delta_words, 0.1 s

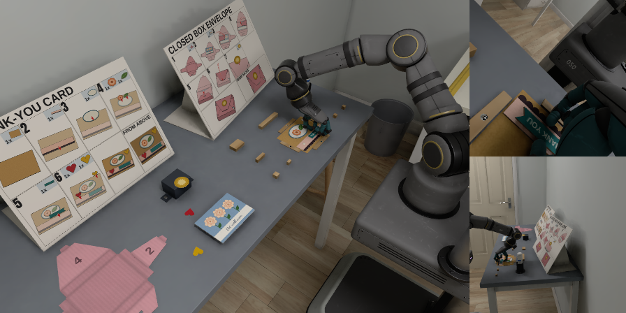R 249 764 909, 4 100 5, 79 0 -61, 12, tips 15 22 91, 15 55 91, 5 38 53. Base. Camera 765, 0 69 73, 100 0 0

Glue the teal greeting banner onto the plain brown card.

R up 5 tipnear 2 tipleft 2 close 5t500505500i501496501m500499510 B500500500
